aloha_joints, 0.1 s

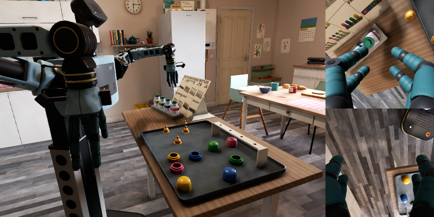R joints 46 124 -38 123 -64 88 80, 292 -449 293, 0 0 -100, -34 94 0, 112, tips 19 -66 131, 19 66 131, -19 66 131, -19 -66 131. L joints 55 107 -45 119 -87 94 -79, 345 485 268, 7 18 -98, -7 -98 -18, 36, tips 18 26 131, 19 -26 131, -19 -26 131, -19 26 131. Torso joints 732. Base. Camera 527 -804 492, -19 94 -29, 98 19 -5
[0.951, 1.870, -0.780, 2.075, -1.519, 1.639, -1.382, 0.32, 0.018, 0.026, 0.131, 0.019, -0.026, 0.131, -0.019, -0.026, 0.131, -0.019, 0.026, 0.131, 0.807, 2.159, -0.668, 2.149, -1.122, 1.536, 1.392, 1.00, 0.019, -0.066, 0.131, 0.019, 0.066, 0.131, -0.019, 0.066, 0.131, -0.019, -0.066, 0.131, 0.732, 0.000, 0.000, 0.000]

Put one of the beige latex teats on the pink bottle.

[1.129, 1.968, -1.009, 2.182, -1.437, 1.599, -1.495, 0.32, 0.018, 0.026, 0.131, 0.019, -0.026, 0.131, -0.019, -0.025, 0.131, -0.019, 0.025, 0.131, 0.808, 2.160, -0.668, 2.149, -1.122, 1.536, 1.392, 1.00, 0.019, -0.066, 0.131, 0.019, 0.066, 0.131, -0.019, 0.066, 0.131, -0.019, -0.066, 0.131, 0.732, 0.000, 0.000, 0.000]
